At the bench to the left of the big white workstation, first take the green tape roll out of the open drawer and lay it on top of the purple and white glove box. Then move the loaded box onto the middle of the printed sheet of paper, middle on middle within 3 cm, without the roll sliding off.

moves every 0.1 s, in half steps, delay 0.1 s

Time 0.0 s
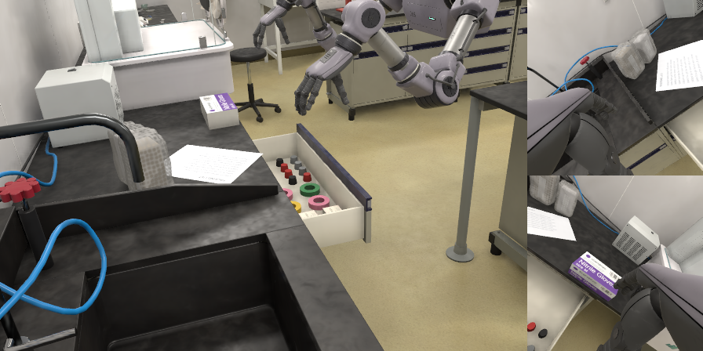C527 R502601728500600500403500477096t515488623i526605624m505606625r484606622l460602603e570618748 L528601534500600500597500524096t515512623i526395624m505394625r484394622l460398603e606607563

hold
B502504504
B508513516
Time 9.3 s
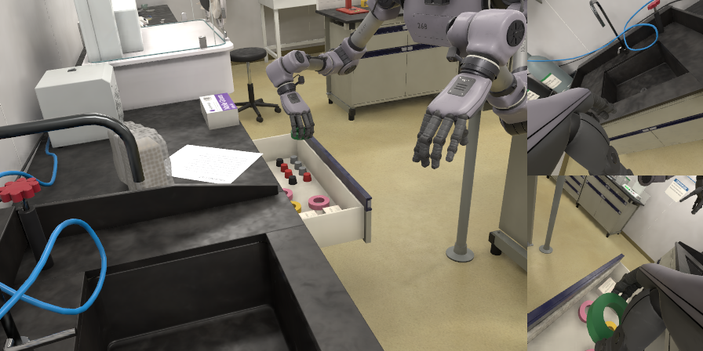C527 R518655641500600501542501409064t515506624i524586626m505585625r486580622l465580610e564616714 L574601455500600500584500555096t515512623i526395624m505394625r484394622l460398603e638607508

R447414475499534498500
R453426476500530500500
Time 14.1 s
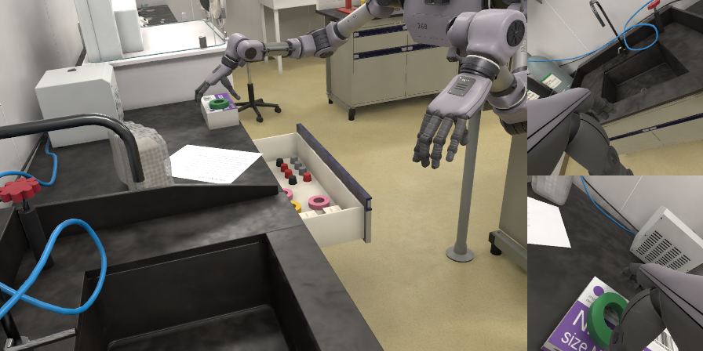C527 R447642689500600500403500477096t515465610i529629607m505628609r482626607l457615593e549603716 L574601455500600500584500555096t515512623i526395624m505394625r484394622l460398603e638607508

Rt500498497l498506492
hold
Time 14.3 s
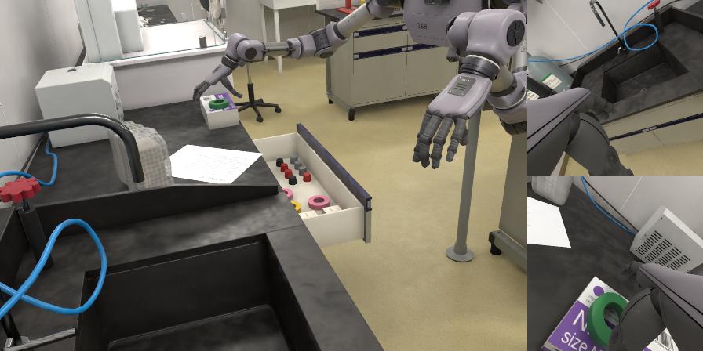C527 R447642689500600500403500477096t515463608i529632605m505632606r481632603l455623584e549603716 L574601455500600500584500555096t515512623i526395624m505394625r484394622l460398603e638607508

R499502503i500497502m500498502r500498502l500500501
R497504514t500503502i499494505m500495505r501495505l501497505
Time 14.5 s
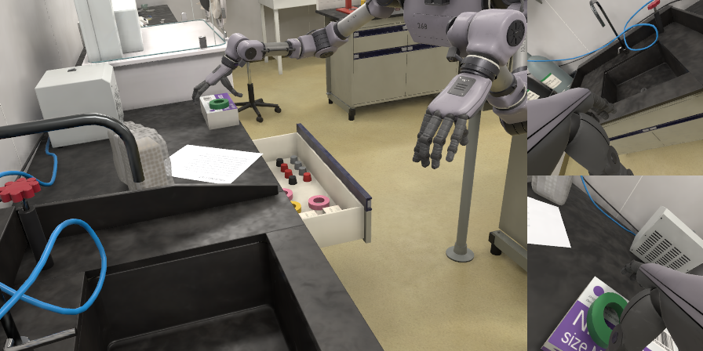C527 R447642689500600500403500477096t515463607i529632605m505634605r481633602l455625582e549603716 L574601455500600500584500555096t515512623i526395624m505394625r484394622l460398603e638607508

R494506530t500505503m500494506l501495506
R491508547t500506504i499496504m500495505r501495504
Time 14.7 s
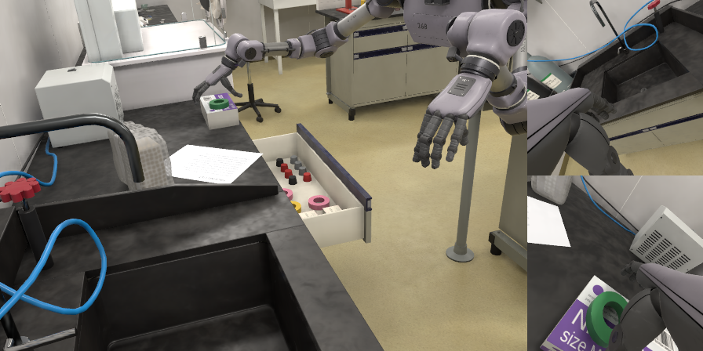C527 R447643691500600500403500477096t515464608i529628608m505630609r481629605l456623585e549602717 L574601455500600500584500555096t515512623i526395624m505394625r484394622l460398603e638607508

R489514555t500505505i500496504m500494505r501495504l501496504
R490522543t500504506i499496504m500494505r501495504
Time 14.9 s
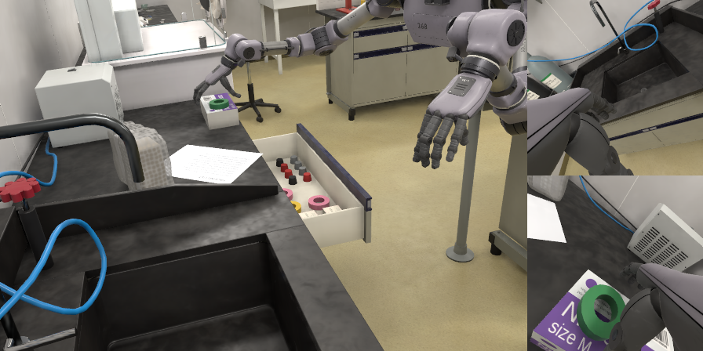C527 R445644697500600500403500477096t515468611i528626610m505627612r482626608l456620588e549600718 L574601455500600500584500555096t515512623i526395624m505394625r484394622l460398603e638607508

R493528529t500504504i499495504m500494504r500496504
R496524512t499503502i500499501m500499500r500496504l501498503
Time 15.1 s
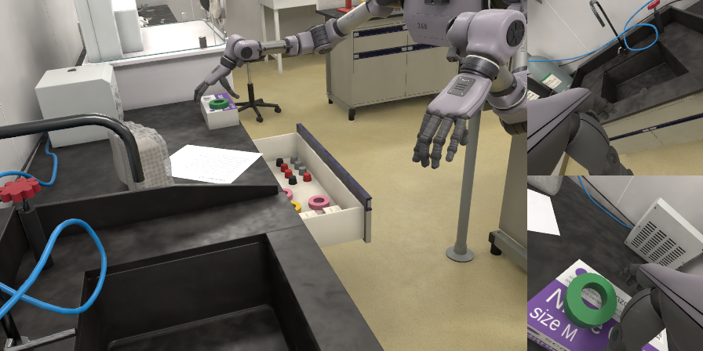C527 R444647701500600499403500477096t516472616i528623613m505622615r482623611l457618590e549600718 L574601456500600500584500555096t515512623i526395624m505394625r484394622l460398603e638607508

R499518506t499503501i500497501m500499500l501496504
Rt500499499i500498501m500499501r500498501l500501500
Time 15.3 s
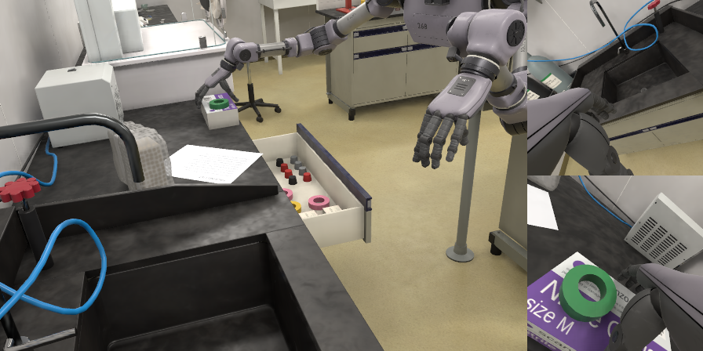C527 R444649702500600499403500477096t515473616i528622614m505621616r482621613l457617591e549601717 L574601455500600500584500555096t515512623i526395624m505394625r484394622l460398603e638607508

Rt500501500i500499500m500501500l500499501
Rt500503501i500498501m500499500l500499501
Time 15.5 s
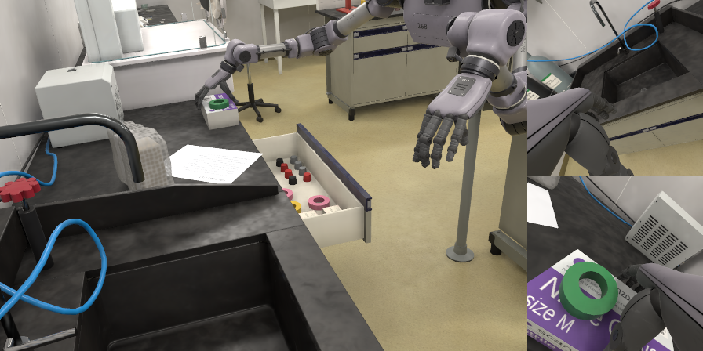C527 R444650702500600500403500477096t515473616i528620615m505621616r483620614l457616592e549601717 L574601455500600500584500555096t515512623i526395624m505394625r484394622l460398603e638607508

Rt500505503i500497502m500498500
Rt500498499i500501500m500499501r500499501
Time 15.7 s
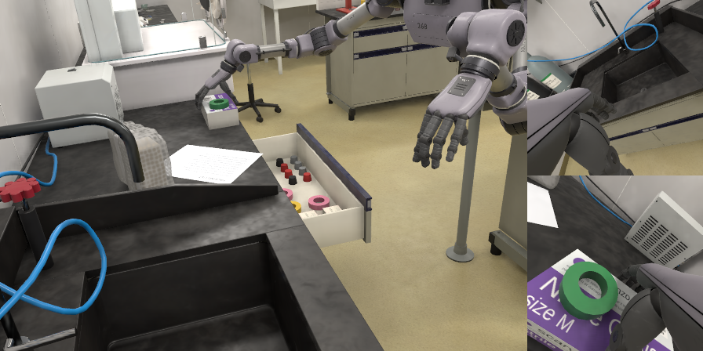C527 R444650702500600500403500477096t515476618i527619615m505621616r483619613l457615593e549601717 L574601455500600500584500555096t515512623i526395624m505394625r484394622l460398603e638607508

Rt500502500i500499502m500496504r501495503l501497503
Rt500501499i500497502r501495503l501496504
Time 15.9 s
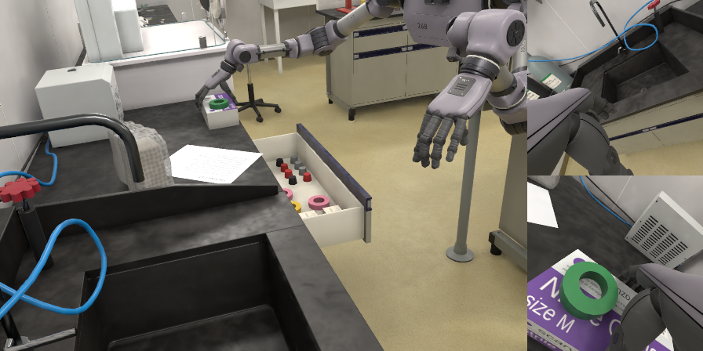C527 R444650702500600500403500477096t515476618i527619616m505620617r483619614l458614594e549601717 L574601455500600500584500555096t515512623i526395624m505394625r484394622l460398603e638607508

Rt500504501i499495504m500495504r501495503l501495504
Rt500505502i499495503m500494503r500496503l501495503
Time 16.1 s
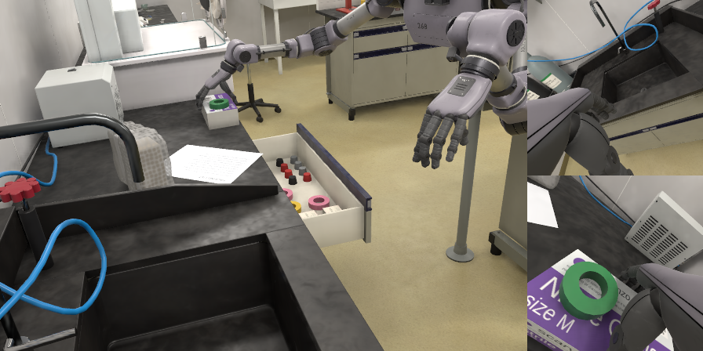C527 R444650702500600500403500477096t515478618i527616618m505616620r483615616l458611597e549601717 L574601455500600500584500555096t515512623i526395624m505394625r484394622l460398603e638607508

Rt500505503i499495503m500494503r500496503l501495503
Rt500503502i500499501m500494503r500496503l501496503
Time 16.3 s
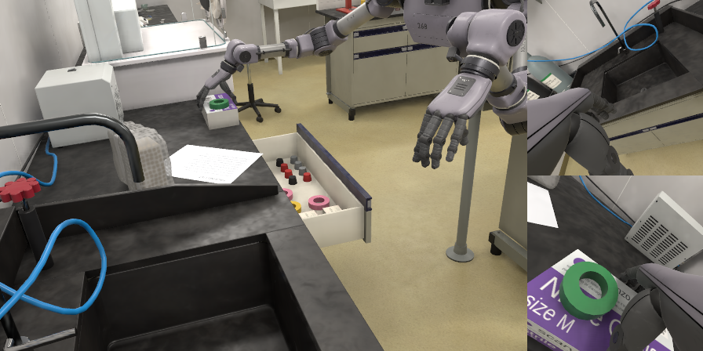C527 R444650702500600500403500477096t515481619i527614620m505613622r483612618l459607599e549601717 L574601455500600500584500555096t515512623i526395624m505394625r484394622l460398603e638607508

Rt500496498m500495503r501495503l501496503
Rt500502501i500495502m500499500l501496503
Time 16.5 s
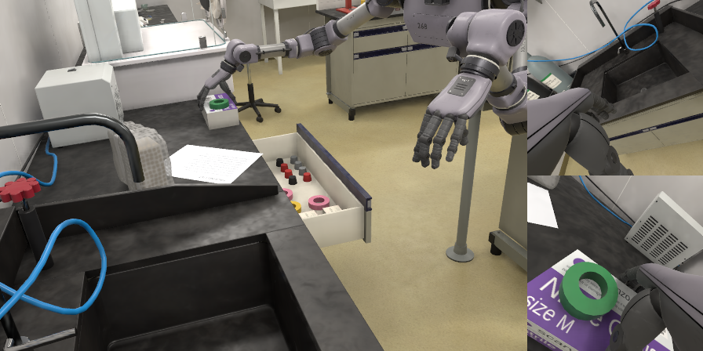C527 R444650702500600500403500477096t515480619i527614620m505610624r483610620l460605601e549601717 L574601455500600500584500555096t515512623i526395624m505394625r484394622l460398603e638607508

Rt500517505i499487504m500496500r500496501
Rt500534507i499482505m500493500r500495501l500499501
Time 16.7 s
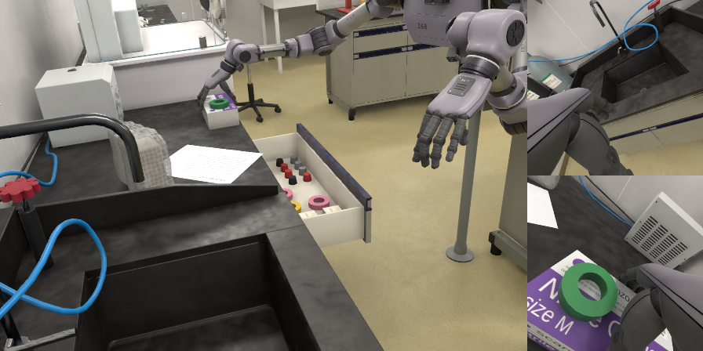C527 R444650702500600500403500477096t515479619i527612621m505609624r484608621l460603602e549601717 L574601455500600500584500555096t515512623i526395624m505394625r484394622l460398603e638607508

Rt500537506i499483504m500491500r500494501
Rt501538504i499480505m500487502l500499501
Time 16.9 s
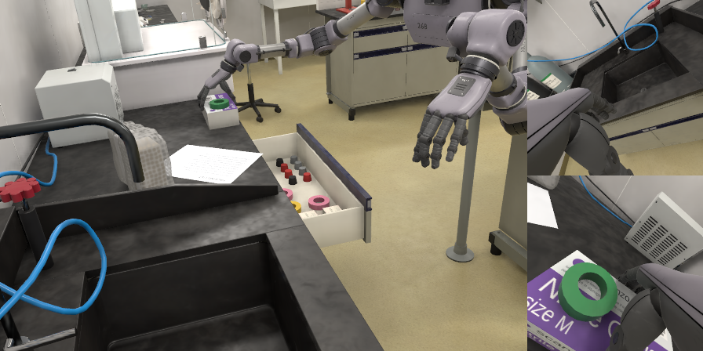C527 R444649702500600500403500477096t515484621i526609621m505609623r484609621l460603603e549601717 L574601455500600500584500555096t515512623i526395624m505394625r484394622l460398603e638607508

Ri499480506l500497502
Ri499479506m500486503
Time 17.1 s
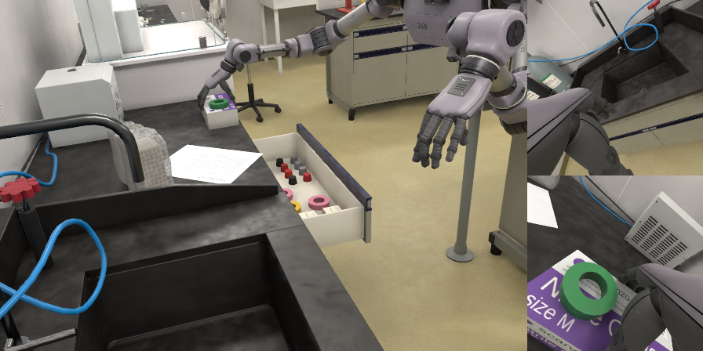C527 R444649702500600500403500477096t515487621i527611621m505610623r484610620l460603603e549601717 L574601455500600500584500555096t515512623i526395624m505394625r484394622l460398603e638607508

Rt500532503i499477506m500484502r500492502
Ri499475506l500498501
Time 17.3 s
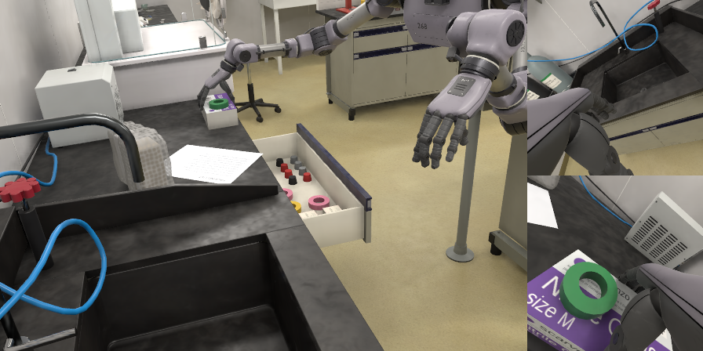C527 R444649702500600500403500477096t516487622i527612621m505610624r483610620l461601604e549601717 L574601456500600500584500555096t515512623i526395624m505394625r484394622l460398603e638607508

hold
R502504499
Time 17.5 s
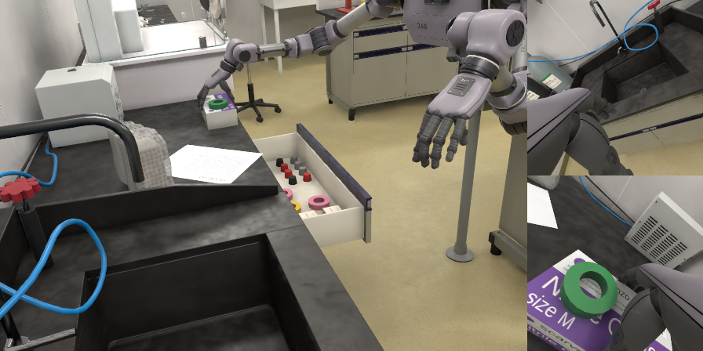C527 R444649702500600500403500477096t516487622i527612621m505610624r483610620l461600604e548601717 L574601455500600500584500555096t515512623i526395624m505394625r484394622l460398603e638607508

Ri499475506m500483502l499500500
R504502499t499532502i499475506l499500500
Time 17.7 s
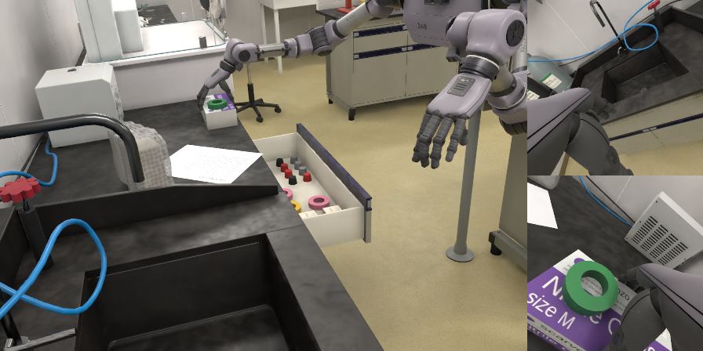C527 R444649702501600500403500477096t516487622i527612621m505611624r483611620l461600604e548601716 L574601455500600500584500555096t515512623i526395624m505394625r484394622l460398603e638607508

R503500501i499474506l499500500
R503498501i499474506l499499500
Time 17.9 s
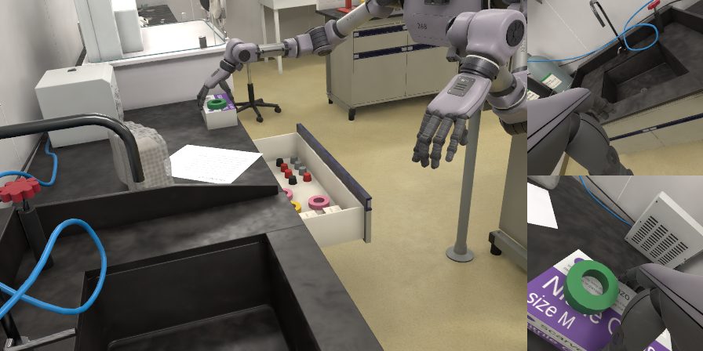C527 R444649702501600500403501477096t516487622i527612621m505611624r483611620l460601604e548601717 L574601455500600500584500555096t515512623i526395624m505394625r484394622l460398603e638607508

R500492500t498531502i499474507r501490503l499499500
R500486500i499474507l499499500
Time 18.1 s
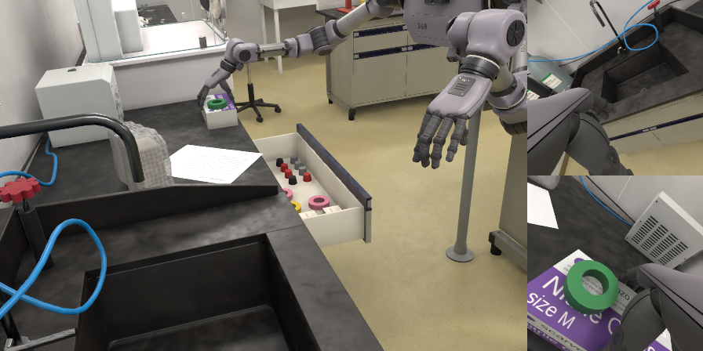C527 R444649702501600500403501477096t516487622i527612621m505611624r483611620l460601603e549600717 L574601455500600500584500555096t515512623i526395624m505394625r484394622l460398603e638607508

R497478499i499474507l499499501
R496470501i499473507l499499501
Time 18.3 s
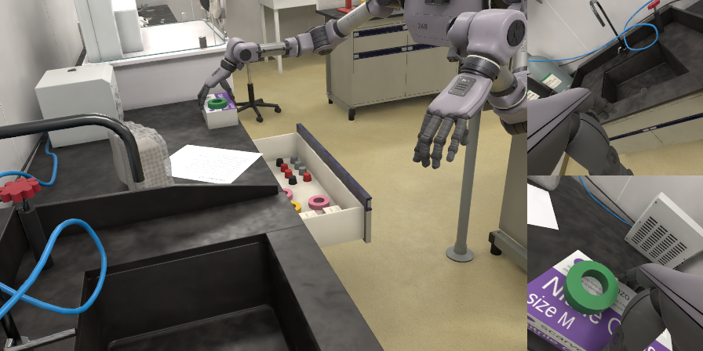C527 R444647702500600500403500477096t516487622i527613621m505611624r483611620l460602603e549600718 L575601455500600500584500555096t515512623i526395624m505394625r484394622l460398603e638607508

R497462499i499473507l499499501
R498458501i499473506l499499501
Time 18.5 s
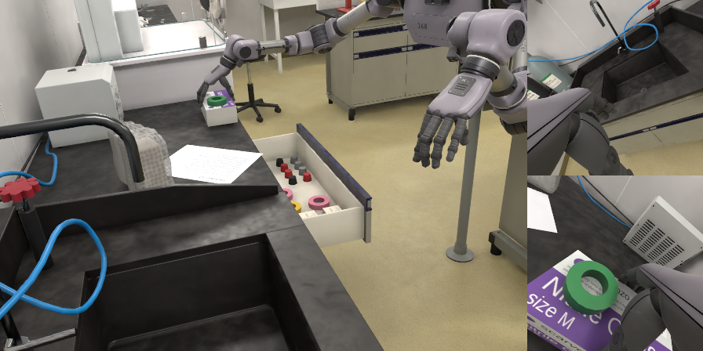C527 R444643702500600500403500477096t516487622i527613621m505611624r483611620l460601604e549598719 L574601455500600500584500555096t515512623i526395624m505394625r484394622l460398603e638607508

R498460501t498530502i499473506r501489503l499499500
R498474501i499473506l499499500
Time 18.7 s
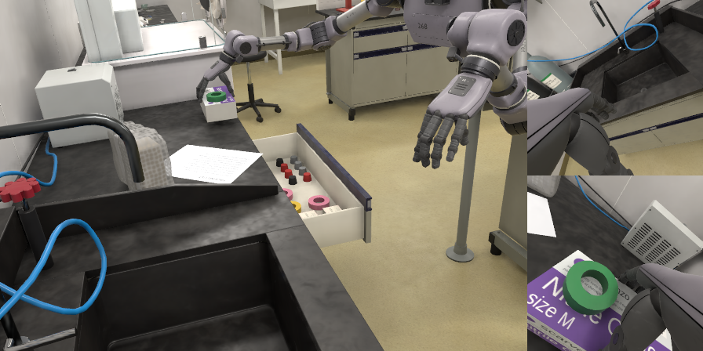C527 R444639702500600500403500477096t516487622i527612621m505611624r483611620l460601604e548595721 L575601455500600500584500555096t515512623i526395624m505394625r484394622l460398603e638607508

Ri499474506l499499500
Ri499474506l499499501
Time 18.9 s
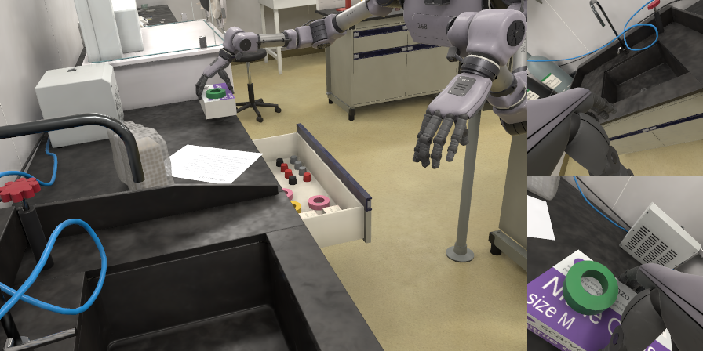C527 R444638702500600500403500477096t516487622i527612621m505611624r483611620l460601603e548595721 L574601455500600500584500555096t515512623i526395624m505394625r484394622l460398603e638607508

Rt497530502i499474506l499499501
Ri499474506l499499501
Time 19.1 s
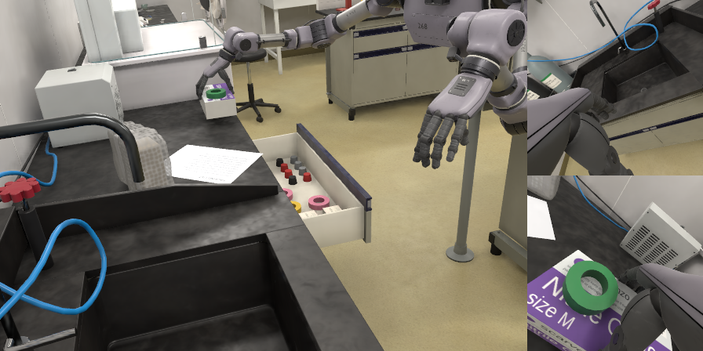C527 R444639702500600500403500477096t515487622i527612621m505611624r483611620l460602603e548595721 L575601455500600500584500555096t515512623i526395624m505394625r484394622l460398603e638607508

Ri499474506l498499500
R498496501i499474506l498499500
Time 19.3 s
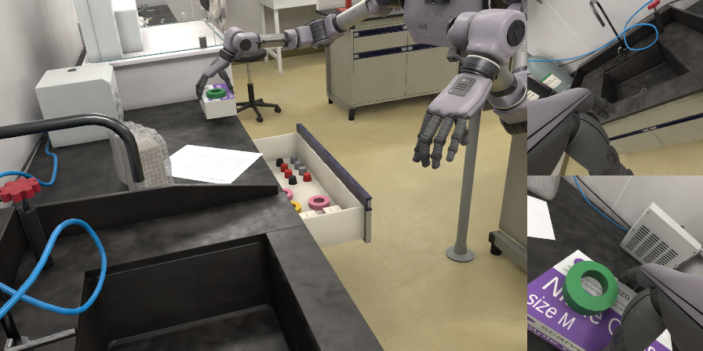C527 R444639702500600500403500477096t515487622i527612621m505611624r483611620l461601604e548595721 L575601455500600500584500555096t515512623i526395624m505394625r484394622l460398603e638607508

R497494502i499474506l498500500
Ri499473506r501488503l498501499
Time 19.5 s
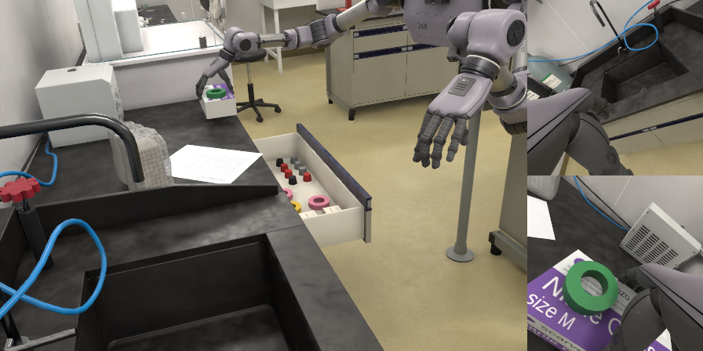C527 R444638703500600500403500477096t515487622i527612621m505611624r483611620l461600604e548595721 L575601455500600500584500555096t515512623i526395624m505394625r484394622l460398603e638607508

Rt498529502i499473506l498501499
Ri499473506l498500500
Ri499474506l497501499
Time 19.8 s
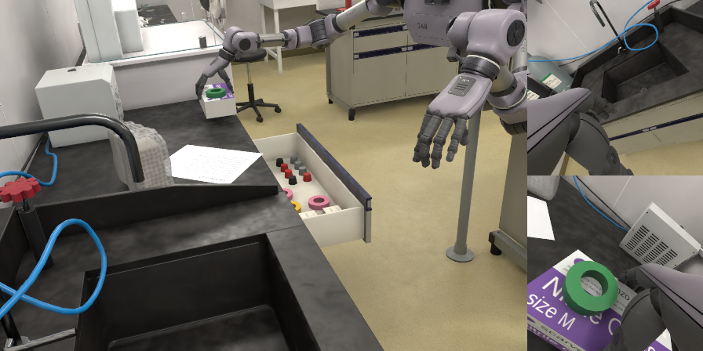C527 R444638703500600500403500477096t515487622i527612621m505611624r483611620l461600604e548595721 L575601455500600500584500555096t515512623i526395624m505394625r484394622l460398603e638607508

R499498491i499474506l497501499
R498496475500498500500i499473506l497500499
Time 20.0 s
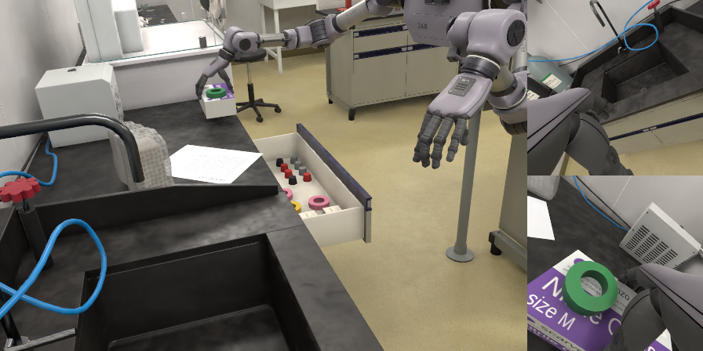C527 R444638702500600500403500477096t515487622i527612621m505611624r483611620l461600604e548595721 L575601455500600500584500555096t515512623i526395624m505394625r484394622l460398603e638607508

R497496456500496500500i499473506l497501499
R497496437500496500500i499473506l497501499
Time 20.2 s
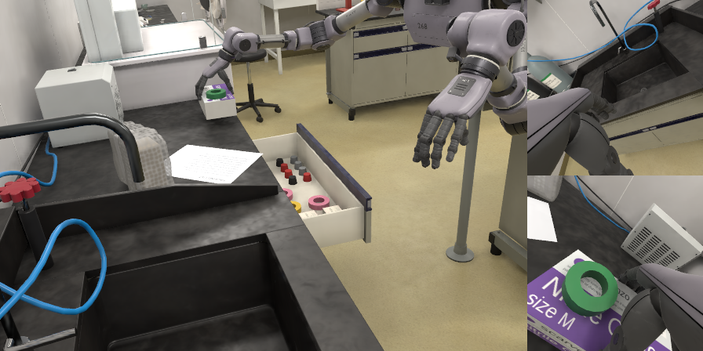C527 R444638698500600500403500476096t515487622i527612621m505611624r483611620l461600604e547597718 L575601455500600500584500555096t515512623i526395624m505394625r484394622l460398603e638607508

R496498418500494500500t498529502i499473506l497502499
R497496406500492500500i499473506m501482502l496502499
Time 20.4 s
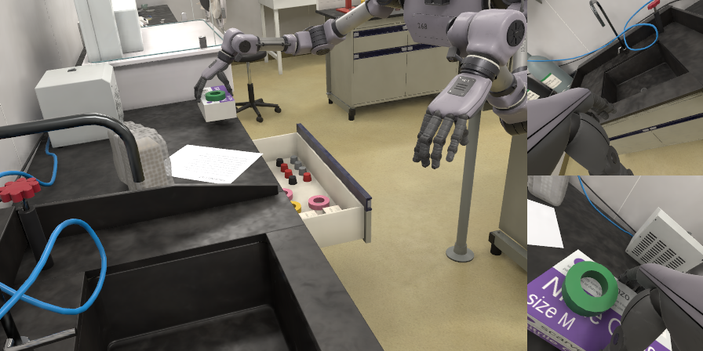C527 R444638689500600500403500474096t515487622i527612621m505611624r483611620l461601604e546602712 L575601455500600500584500555096t515512623i526395624m505394625r484394622l460398603e638607508

R496496397500492500500i499473506l497501499
R495496398500494500500t498528502i499473506l497499500
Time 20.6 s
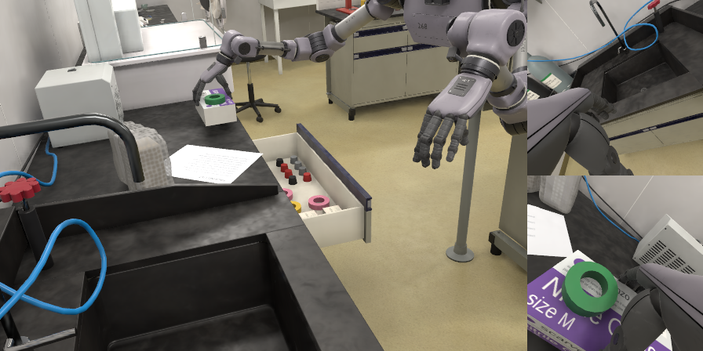C527 R443638678500600500404500471096t515487622i527612621m505611624r483611620l460602603e544607704 L575601455500600500584500555096t515512623i526395624m505394625r484394622l460398603e638607508

R496494400500494500500i499473506m501482502l497499500
R497494398500492500500i500473506m501482502l497499500
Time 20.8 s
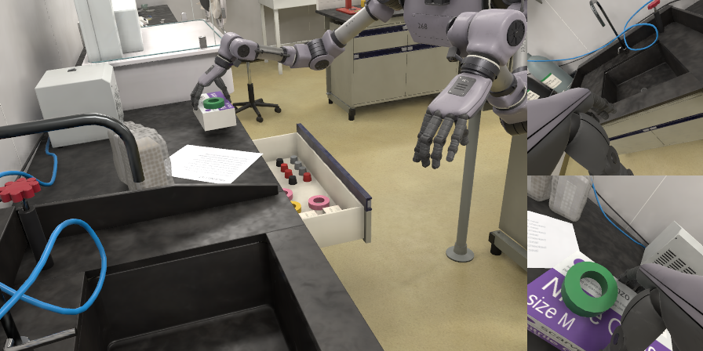C527 R443638667500600500405500469096t515487622i527612621m505611624r483611620l460602603e542611694 L575601455500600500584500555096t515512623i526395624m505394625r484394622l460398603e638607508

R496496397498492501500i500473506m501482502l497499500
R495498395498492501500i500473506m501482502l497499500
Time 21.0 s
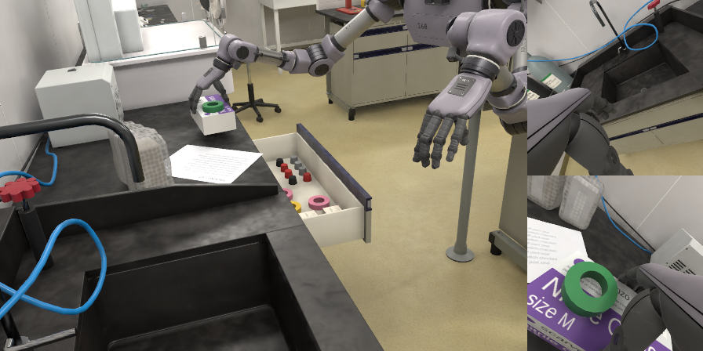C527 R443638656500600500406500466096t515487622i527612621m505611624r483611620l460602603e540613684 L575601455500600500584500555096t515512623i526395624m505394625r484394622l460398603e638607508

R496498400500492500500i500473506m501482502r501487503l497499500
R496494400500492500500i500473506m501482502l497499501
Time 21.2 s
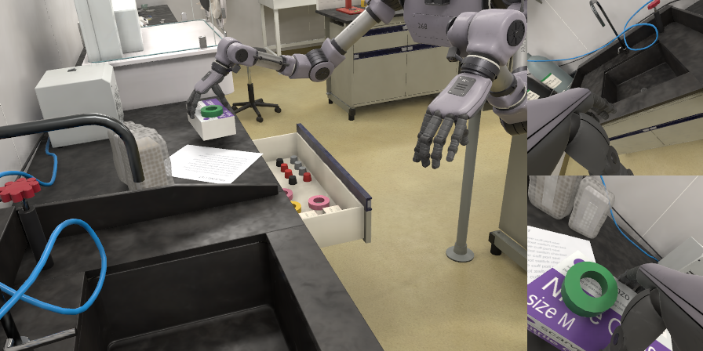C527 R442638645500600500407500463096t515487622i527612621m505611624r483611620l460602603e539614674 L575601455500600500584500555096t515512623i526395624m505394625r484394622l460398603e638607508

R496494400500494500500t498527502i500473506m501482502l496499501
R496496397500494500500i500473506m501482502r501488503l496498501
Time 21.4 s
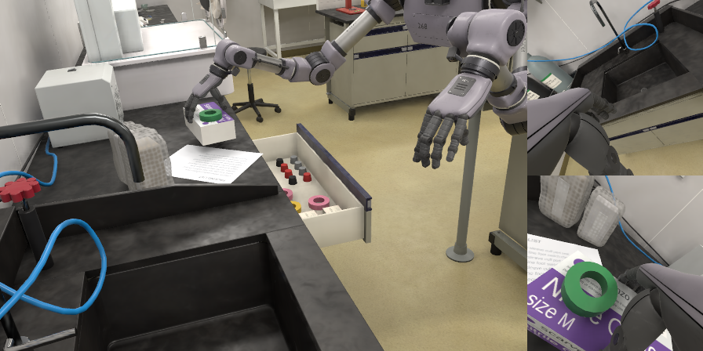C527 R442638634500600500408500461096t515487622i527612621m505611624r483611620l460602603e538614664 L575601456500600500584500555096t515512623i526395624m505394625r484394622l460398603e638607508

R496496397500492500500i500473506m501482502l496499500
R496496400499492503500i500473506m501482502l496499500
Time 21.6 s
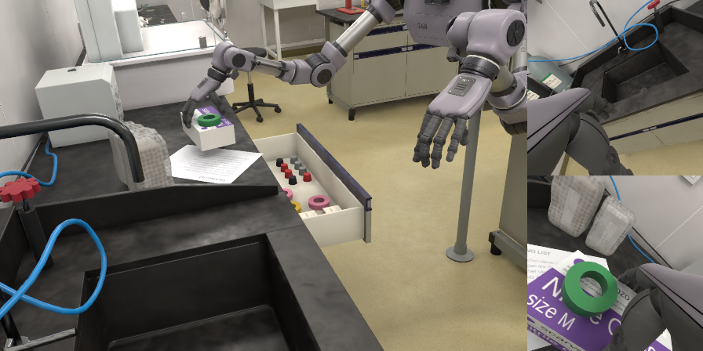C527 R442638622501600500409501459096t515487622i527612621m505611624r483611620l460602603e538612654 L575601455500600500584500555096t515512623i526395624m505394625r484394622l460398603e638607508

R495498402499492503500i500473506m501482502l496499500
R498502410500494500500i500473506m501482502l496499500
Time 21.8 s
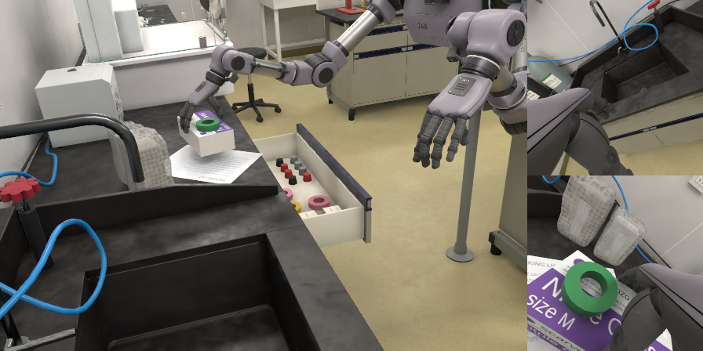C527 R442638612500600500410500456096t515487622i527612621m505611624r483611620l460602603e538609646 L575601455500600500584500555096t515512623i526395624m505394625r484394622l460398603e638607508

R498512425500496500500i500473506m501482502r501487503l496499500
R497532452498496501500i500473506m501482502l496499500
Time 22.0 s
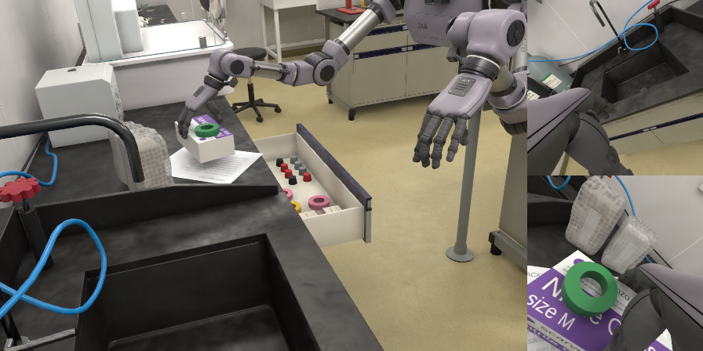C527 R441639603500600500411500455096t515487622i527612621m505611624r483611620l460602603e537606640 L574601455500600500584500555096t515512623i526395624m505394625r484394622l460398603e638607508

R498544475t499526502i500472506m501482502l496498500
R498542494i500472506m501482502l496498501
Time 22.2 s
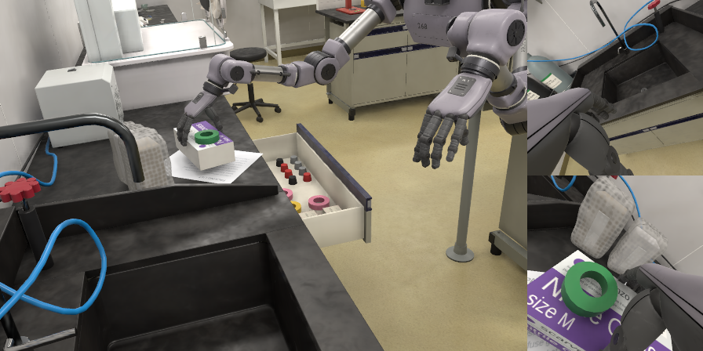C527 R441644600500600500412500453096t515487622i527611621m505611624r483610620l460602603e538606638 L575601455500600500584500555096t515512623i526395624m505394625r484394622l460398603e638607508

R500528500t498526502i500473506m501482502l496499501
R498516501i500473506m501482502l496499501
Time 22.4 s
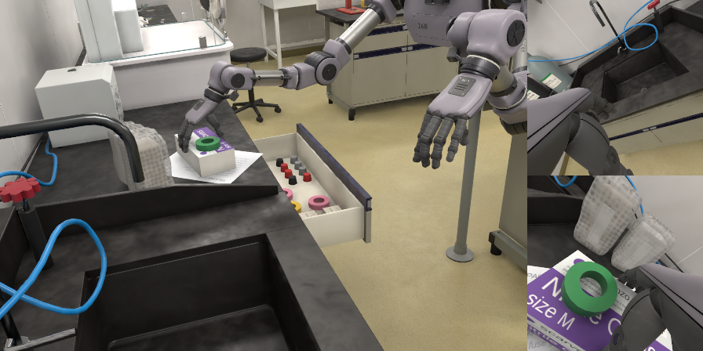C527 R441648600500600500412500453096t515487622i527611621m505610624r483610620l460602603e538606638 L575601455500600500584500555096t515512623i526395624m505394625r484394622l460398603e638607508

R498508501i500473506m501482502l496499500
Ri500472506m501482502l496499500
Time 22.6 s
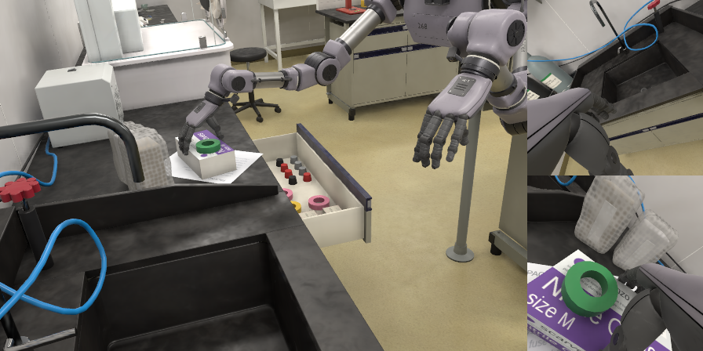C527 R441649600500600500412500453096t515487622i527611621m505610624r484610620l460602603e538606638 L574601455500600500584500555096t515512623i526395624m505394625r484394622l460398603e638607508

Ri500472506l496499500
Ri500472506l496499500
Ri500472506m501482502l495499500
